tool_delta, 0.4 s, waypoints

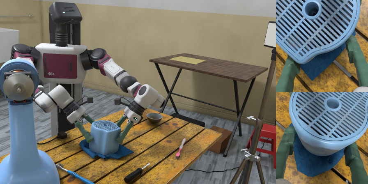R -149 501 953, 70 71 -13, -18 0 -98, 89. L -51 501 956, -54 82 -17, -29 0 96, 82. Camera 568, 2 31 95, 100 -7 0

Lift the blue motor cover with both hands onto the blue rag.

R499500499499500501499 L498502500499501501506
